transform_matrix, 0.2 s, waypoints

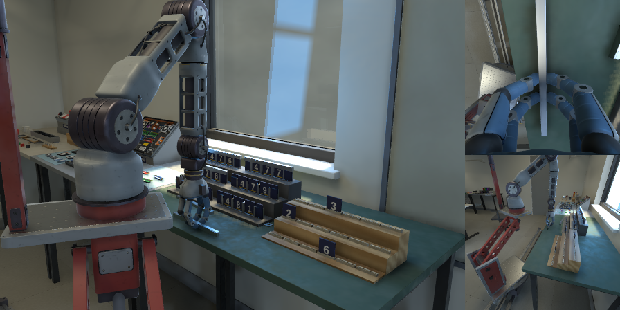R 467 -254 17, 0 0 -100, 42 -91 0, 6, tips 19 -10 146, 18 12 146, -18 12 146, -18 -10 146. Base. Camera -746 -1 516, 93 -29 -22, -30 -95 0
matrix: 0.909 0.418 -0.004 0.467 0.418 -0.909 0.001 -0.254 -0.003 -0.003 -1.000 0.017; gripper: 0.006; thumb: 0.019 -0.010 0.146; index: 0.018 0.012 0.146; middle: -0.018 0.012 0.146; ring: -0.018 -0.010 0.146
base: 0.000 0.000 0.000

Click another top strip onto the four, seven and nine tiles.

matrix: 0.909 0.418 -0.004 0.484 0.418 -0.909 0.000 -0.301 -0.003 -0.001 -1.000 0.067; gripper: 0.000; thumb: 0.019 0.011 0.134; index: 0.018 -0.018 0.128; middle: -0.018 -0.018 0.129; ring: -0.018 0.020 0.128
base: 0.000 0.000 0.001
